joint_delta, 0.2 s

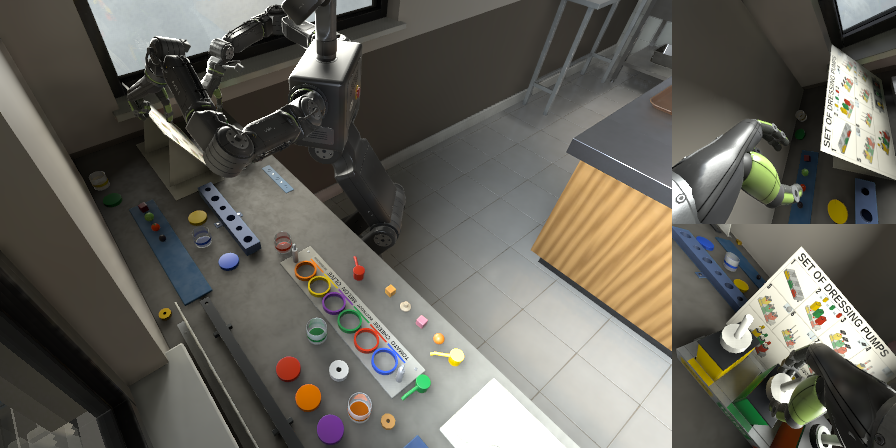R joints 96 34 -95 106 89 -50 6, 460 -10 143, 2 -1 -100, 39 92 0, 39, tips 15 21 124, 24 74 125, 6 76 125, -10 42 57, -22 42 51. L joints 143 73 -108 113 93 -85 39, 422 334 345, 1 0 -100, -100 0 -1, 59, tips 15 -10 124, 24 -84 126, 7 -84 125, -10 -40 66, -21 -39 59. Torso joints 451. Base. Camera -284 1176 962, 15 -67 -73, -97 -23 1

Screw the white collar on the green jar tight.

R544487451559339478825485t503524494i499490498m500485496r500501499l500500500 L500499500500500500501499t500500500i500499500m500500500l499500499 B500500500
